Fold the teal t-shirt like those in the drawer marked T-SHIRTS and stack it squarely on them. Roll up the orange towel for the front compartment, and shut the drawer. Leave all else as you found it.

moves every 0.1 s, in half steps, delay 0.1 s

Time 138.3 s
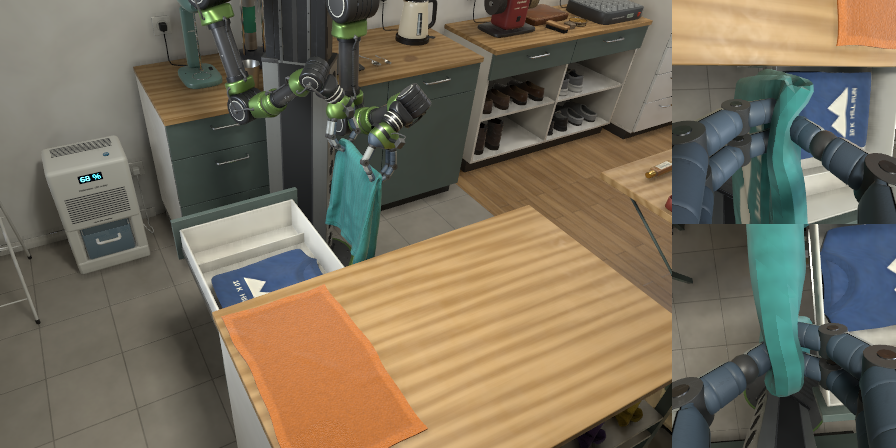C538 R512713613513595470411498455005t500490642i512511644m488512644e431707666 L533714570484591463411470465003t500510642i512489644m488490643e515712658

R497552504e502554499 L499550503e500554500
R499552503e500554500 L499552503e500554500
R499552503e502554499 L499550503e500554500
R498546501e504552498 L499546503e503554496
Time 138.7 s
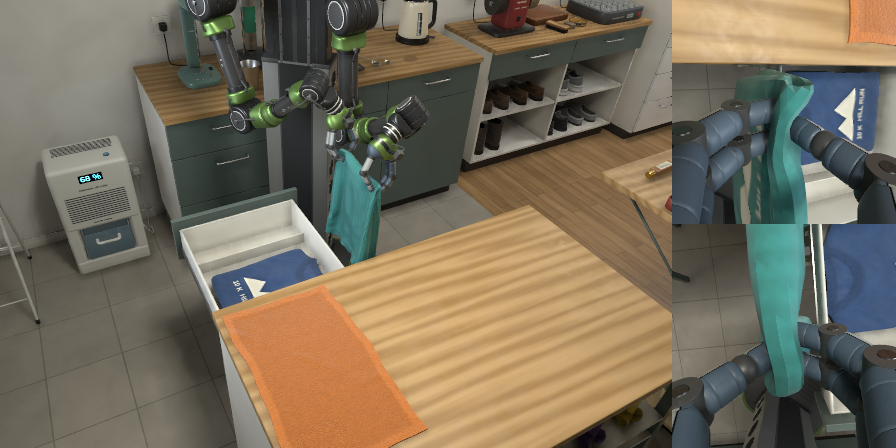C538 R512722613513595470411498455005t500490642i512511644m488512644e431716666 L533723570484591463411470465003t500510642i512489644m488490643e515721658

R496536502e506548494 L498536501e505552493
R497522504e506534494 L498522501e503538494
R499510503 L496510502
hold
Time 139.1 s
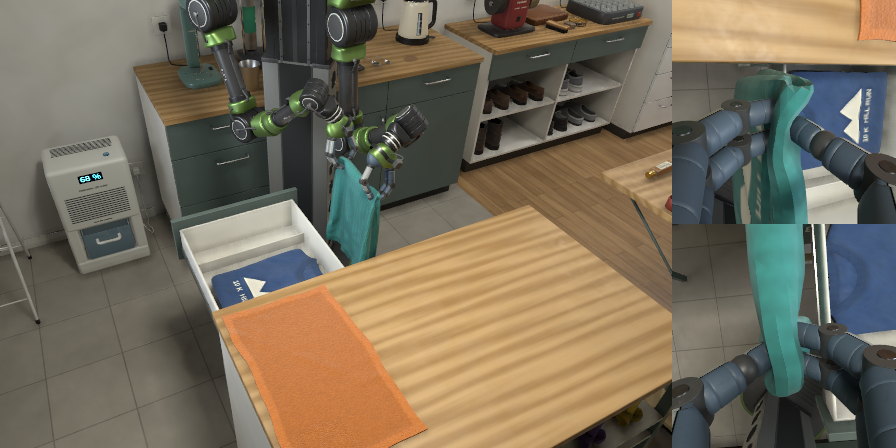C538 R511728613513595470411498455005t500490642i512511644m488512644e432724665 L533729570484591463411470465003t500510642i512489644m488490643e516729657

hold
R497500504 L499500503
hold
hold
hold
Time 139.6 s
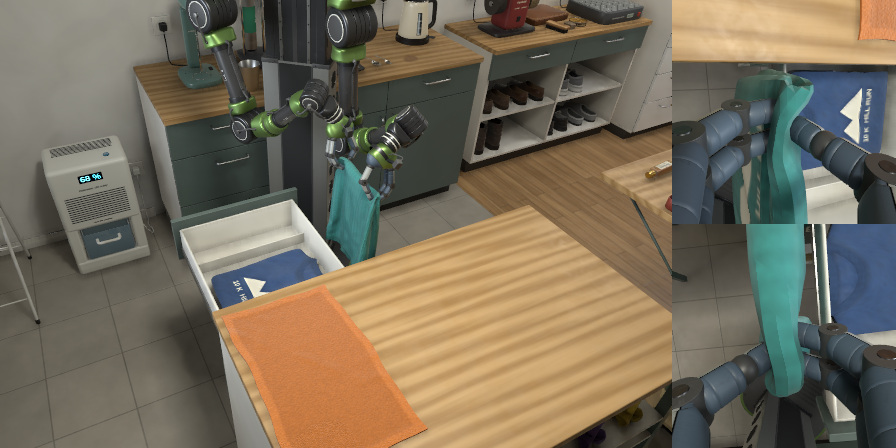C538 R511729613513595470411498455005t500490642i512511644m488512644e432724665 L533729571484591463411470465003t500510642i512489644m488490643e516730657

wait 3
R484500495499502503500 L483498493
R468500488497504506500 L467498486
R455500481496504509500 L455500481
R450500479496504509500 L450500479500498500500
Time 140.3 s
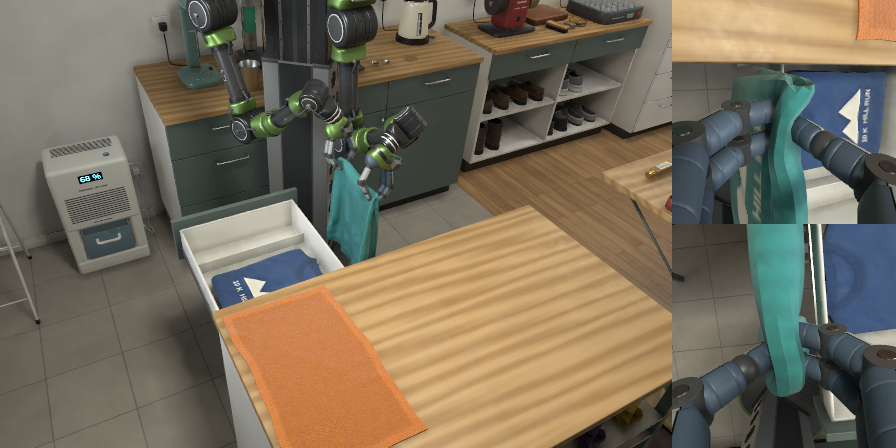C538 R510729612511595470410497456005t500490642i512511644m488512644e432725665 L531729569484591463411470465003t500510642i512489644m488490643e516730657

R450502479496504509500 L450502479
R450502479496504509500 L450502479
R452502478496504509500 L450502479
R452504478497504511500 L449502478
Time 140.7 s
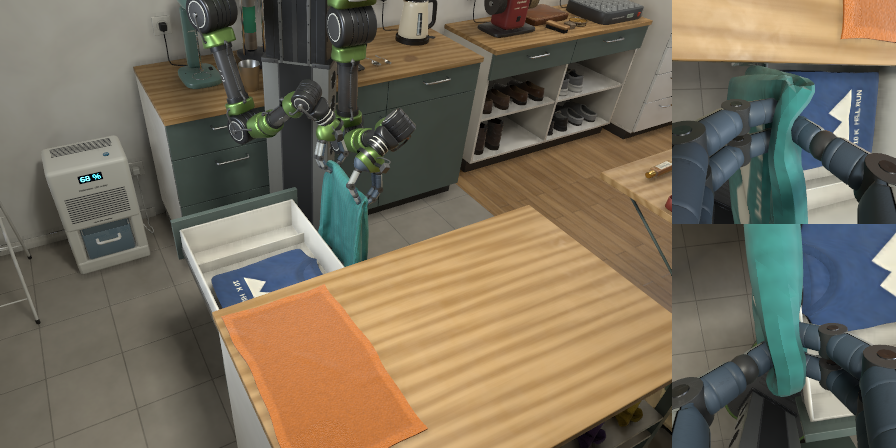C538 R501729608506594467410491458005t500490642i512511644m488512644e429725665 L523729565484592463411470464003t500510642i512489644m488490643e515730658

R451504477497504511500 L449504478
R449506478497502511500 L449504478
R449506478496502509500 L449506478
R447510479496502509500 L448508476
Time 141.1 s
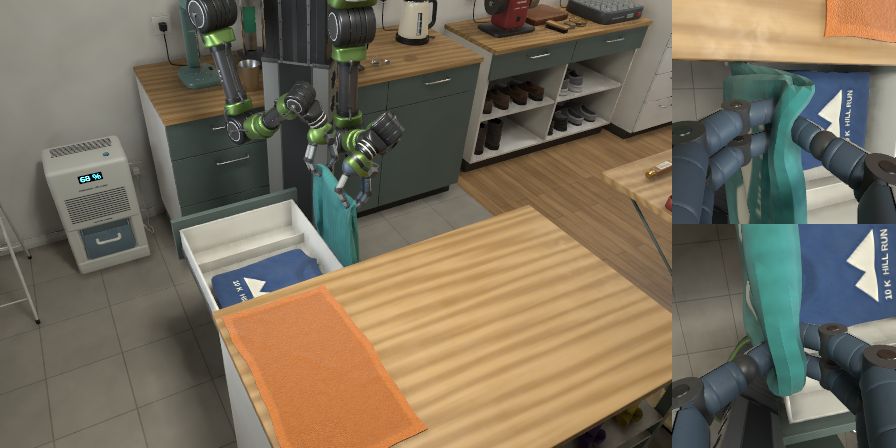C538 R493730603499594466409485460005t500490642i512511644m488512644e428726665 L515730561484592463411470464003t500510642i512489644m488490643e515730658

R447514479497504506500 L448514476496500502500
R446520477498504508500 L446520477
R446526477498502508500 L446526477496502502500
R446530477498502508500 L445528475496502502500
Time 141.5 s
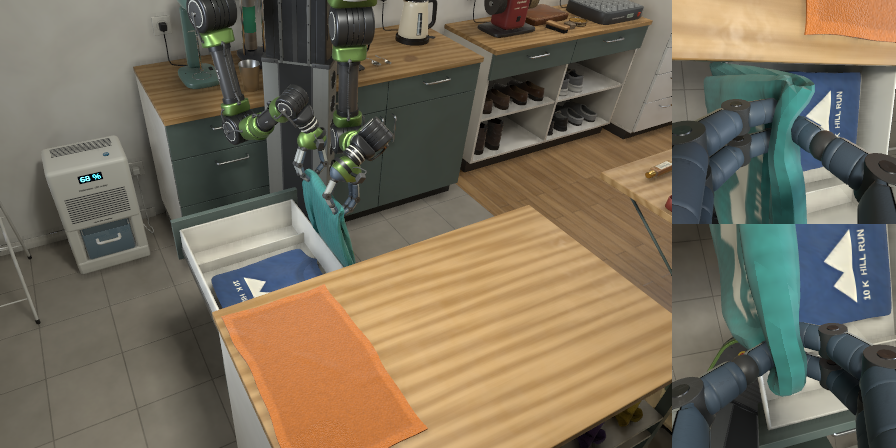C538 R485733599495593464410480462005t500490642i512511644m488512645e424726665 L506733557484591462412470464003t500510642i512489644m488490643e515730657

R446532477497502506500 L448532476
R449534478497502506500 L448534476496500502500
R450534479498504508500 L450536479496500502500
R453534480496502509500 L452536478
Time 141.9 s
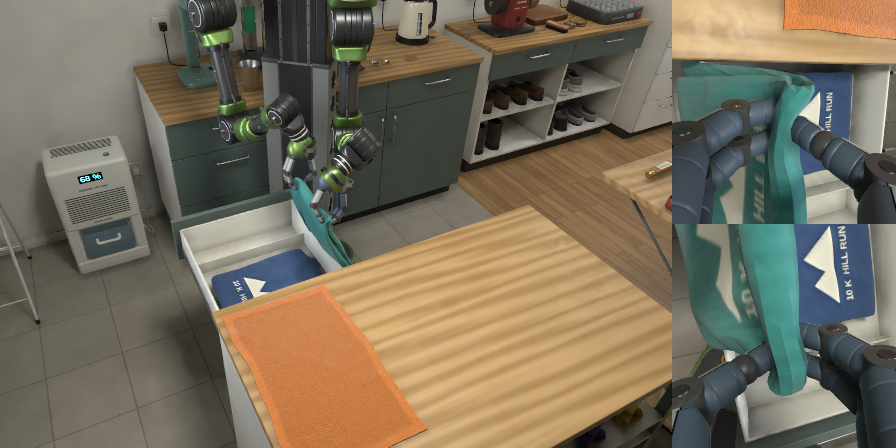C538 R476738595490592463410476463005t500490642i512512644m488512645e421727667 L497738552483591461412469465003t500510642i512489644m488490643e515730658

R455536481497502506500 L455534479
R458536482497502504500 L457534480
R458536482499502503500 L458536482
R458538482m500479490 L459538484
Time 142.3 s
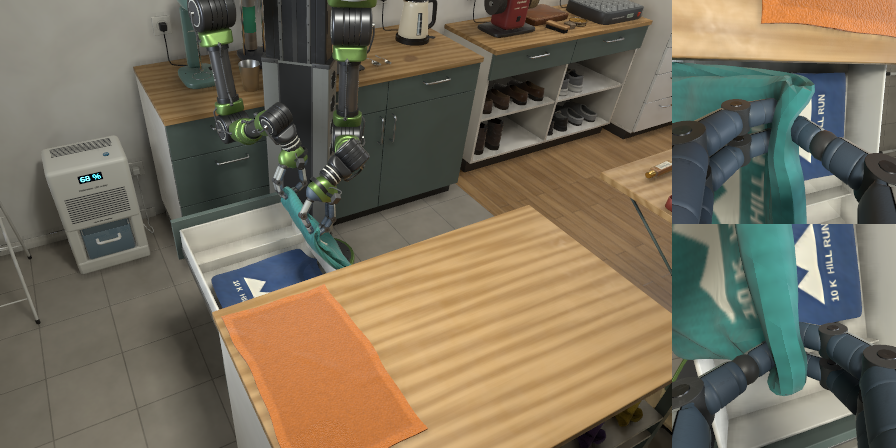C538 R468744591486591462411472465005t500490642i512512644m488512645e417728669 L490744549482590461412468466003t500510642i512489644m488490643e514730657

R459540484499500503500 L461540483
R462540484497500504500 L461540483
R463542486 L464542483
R465544485499502503500t500523487 L464542483
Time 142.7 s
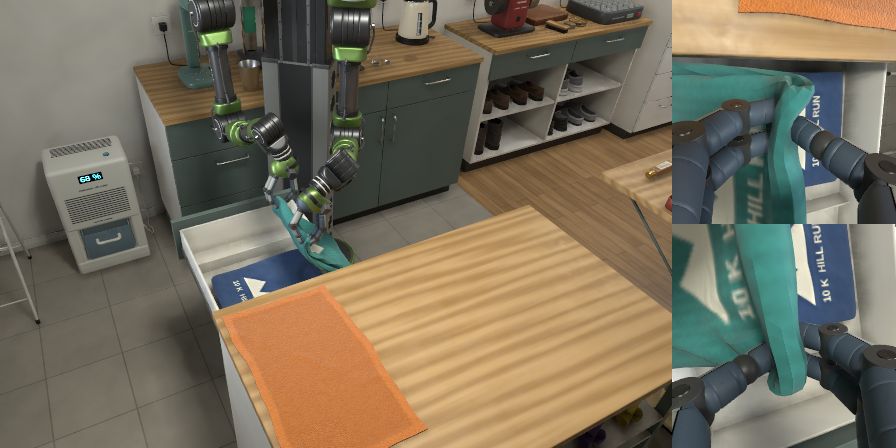C538 R462751588485591462411470465005t500490642i512512644m488512645e415729672 L483751545482590461412468466003t500511642i512489644m488490643e514730656

R465546485499502503500 L466544484
R466546484500502504500 L466546484
R467548486 L468548488
R471546489499500503500i500480491 L471548489
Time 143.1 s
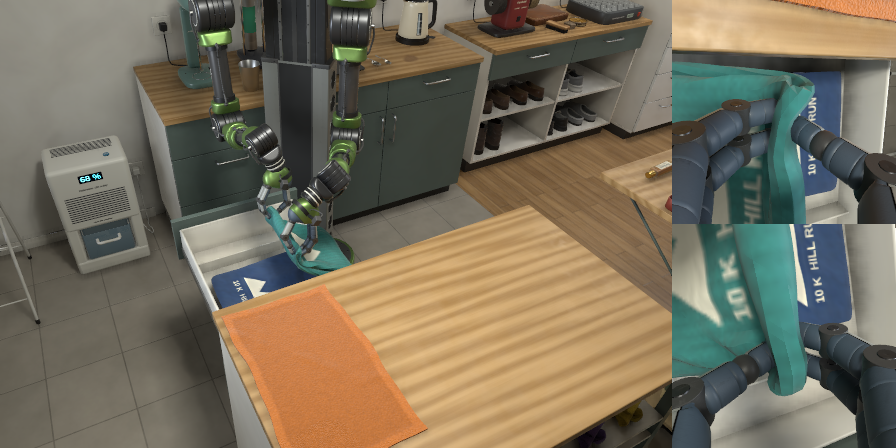C538 R456759585483591462411469466005t500490642i512512644m488512645e413729673 L477759542482590460412468466003t500511642i512489644m488490643e514730655

R478534494 L480534493
R488518500498500501500
hold
hold
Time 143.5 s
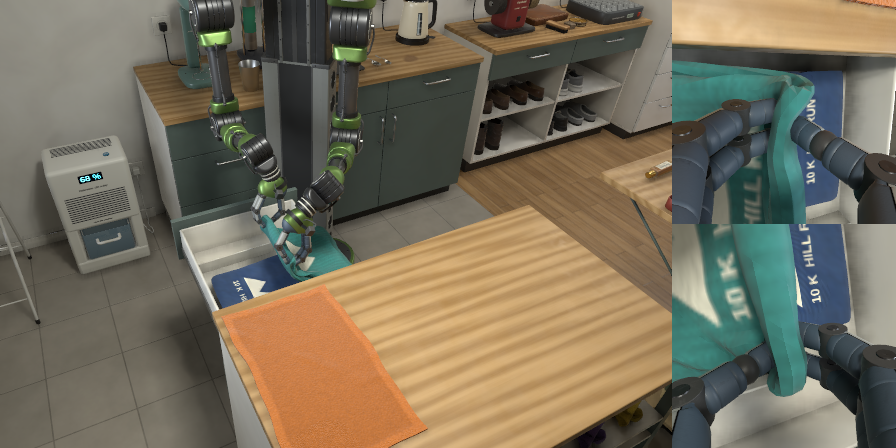C538 R452765583481591462412468466005t500490642i512512645m488512645e412729675 L474765541482590461412468466003t500511642i512489644m488490643e514730653

hold
hold
hold
R500498500
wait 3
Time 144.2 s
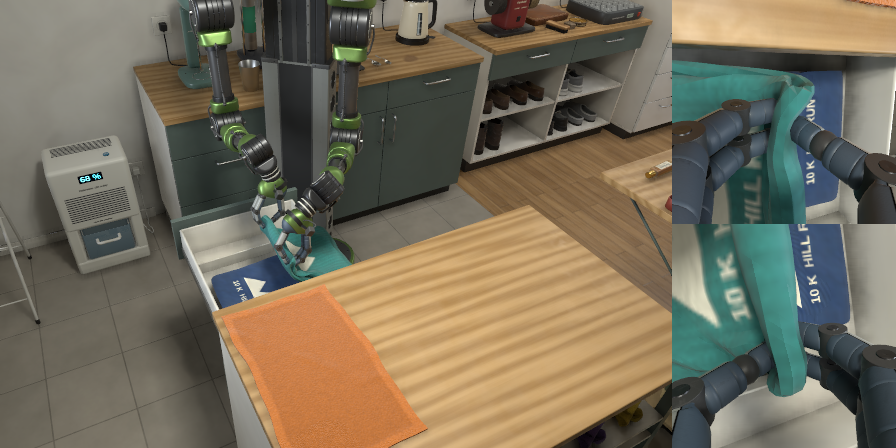C538 R452765583481590462412467466005t500490642i512512645m488512645e412729675 L474765541482590460412468466003t500511642i512489644m488490643e514730653

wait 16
R489514497 L488514495
R479530491 L476528490499500498500
R470542487502500499500 L470540487
R467542486 L467542486
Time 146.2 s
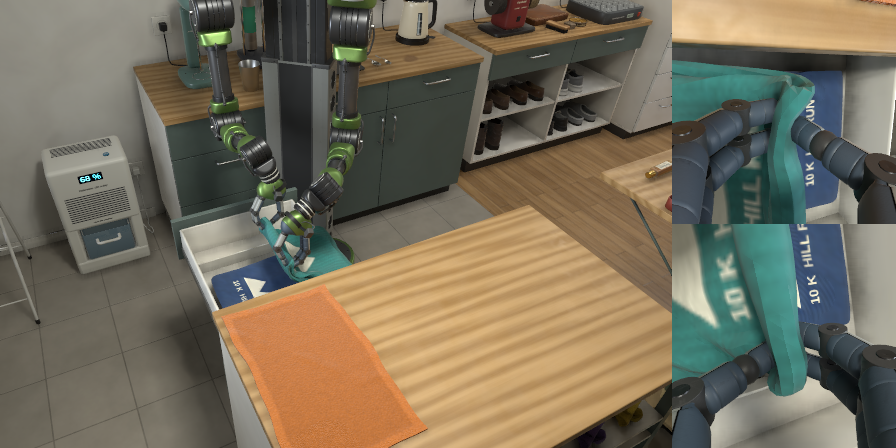C538 R451767582481590462412467466005t500490642i512512645m488512645e411729675 L472767540482590460412468466003t500511642i512489644m488490643e513730652

R467542486 L467544486499500498500
R467540486502498499500 L467542486
R467540486 L467540486499500498500
R468538488502500499500 L470538487499500498500
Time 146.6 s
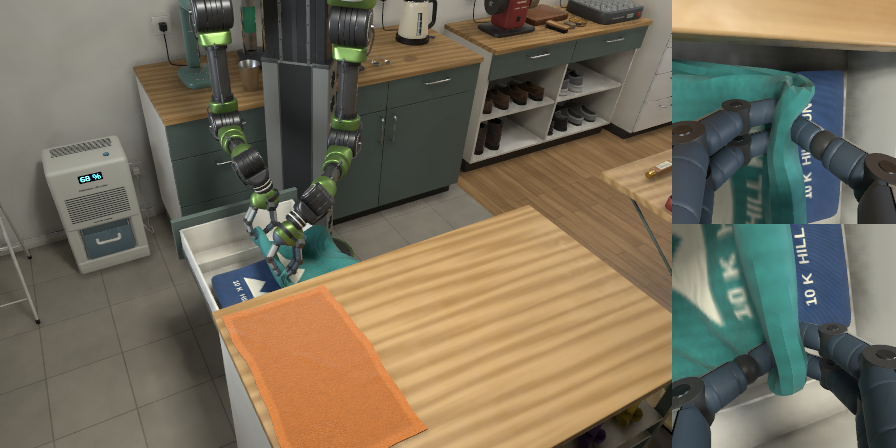C538 R445774579482591463412468466005t500490642i512512645m488512645e411729675 L467775537484590460411469466003t500511642i512489644m488490643e512729649

R468536488501500497500 L470536487
R470534487 L470534487499500498500
R470532487 L470532487499498498500
R470530487502500499500 L470530487498498496500
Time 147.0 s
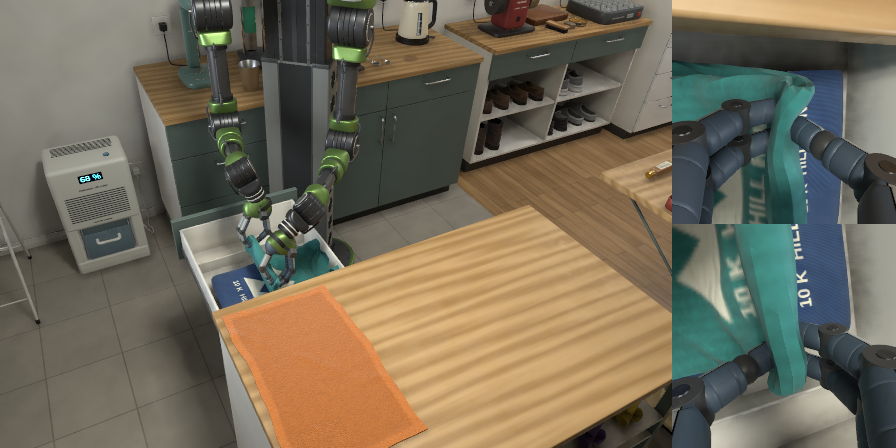C538 R440781577483592464411469465005t500490642i512512645m488512645e410729674 L462781534485590460411470466003t500511642i512489644m488490643e511729645

R470528487504500498500 L470528487
R471528489504498498500 L470528487500500496500
R471526489504498495500 L470526487502498495500
R471526489 L472524486502498495500
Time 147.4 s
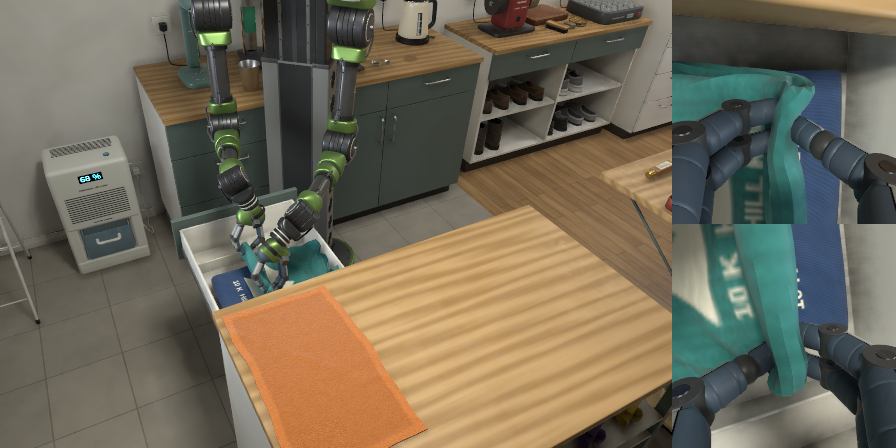C538 R435786574484592465411471464005t500490642i512512645m488512645e410729672 L457786532487591460411471465003t500511642i512489644m488490643e508728641

R471524489504498495500 L473524488502498495500
R473524488504498495500 L473522488502498495500
R473522488504498495500 L473522488
R473522488504500495500 L473520488502498495500
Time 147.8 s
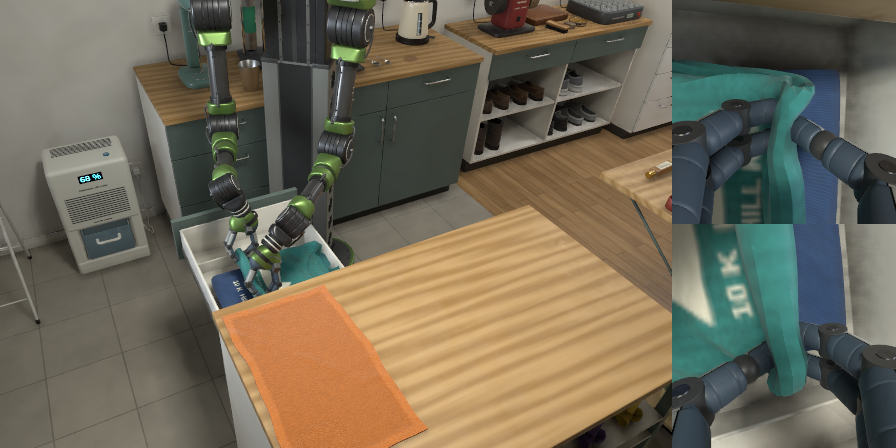C538 R430791572487593467411474463005t500490642i512512645m488512645e409729669 L452791530490591461410475464003t500511642i512489644m488490643e505727636

R473520488503500496500 L474520489
R474518489504498495500 L474518489502498495500
R475518491504498495500 L474518489502498495500
R476514490 L475514488
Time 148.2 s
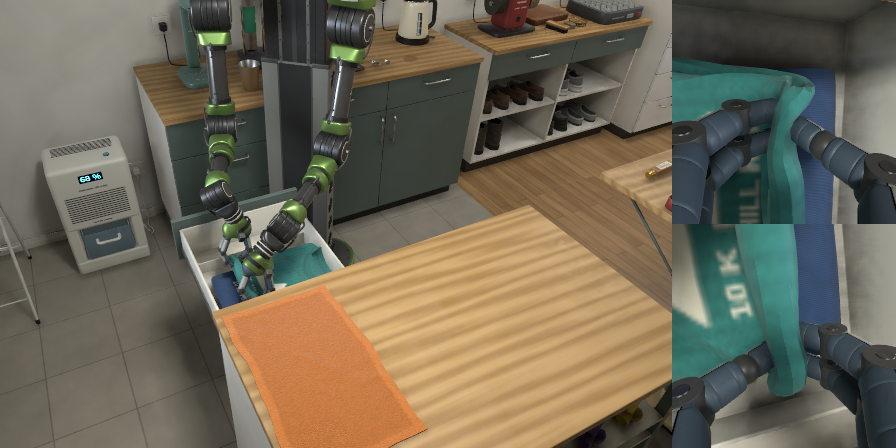C538 R426795570489595469411477462005t500490642i512512645m488512645e409728666 L448795527493592462410478462003t500510642i512489644m488490643e502725632

R483510493 L483510493500500496500
R491504496502500499500t500524486
hold
hold
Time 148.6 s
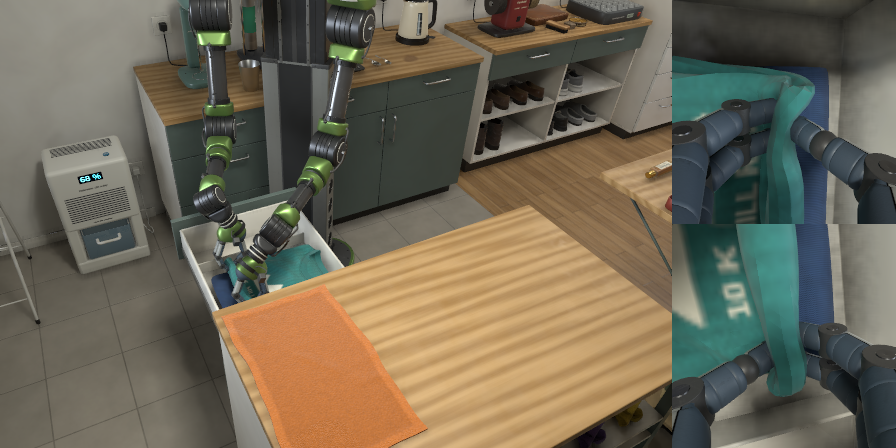C538 R423797568491595471410479461005t500490642i512512645m488512645e408728663 L444797526496593462410481462003t500510642i512489644m488490643e499724628

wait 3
L502498499
hold
L502498499
hold
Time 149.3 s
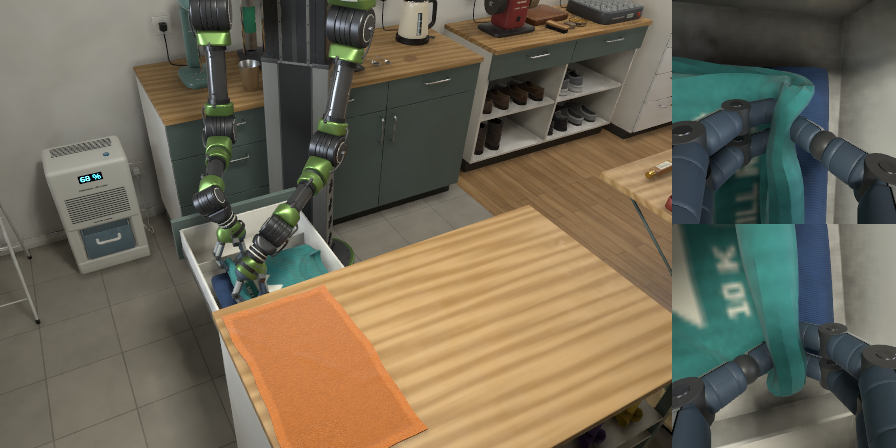C538 R423797568491595471410480461005t500490642i512512645m488512645e408727663 L444797526496592462410481462003t500510642i512489644m488490643e499724628

hold
R496502500501500497500 L497502499499498498500
R491506500 L493506499
R487508498503498496500 L490508499500498496500
R486510499503498496500 L488510500500498496500
